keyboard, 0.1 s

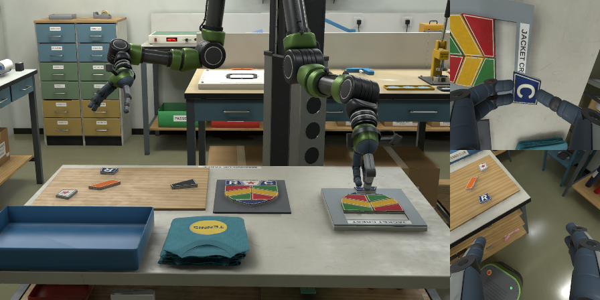R -396 433 2061, -32 76 -57, -86 2 50, 126, tips 0 -75 146, 12 74 147, -12 74 147. L 328 485 1365, 3 99 -15, -4 -15 -99, 30, tips 0 23 128, 12 -24 131, -12 -24 131. Base. Camera 1435, 0 27 96, 100 0 0

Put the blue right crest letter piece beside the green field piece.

R> a2 f1 L> a2 x15 B -1 0 0.0
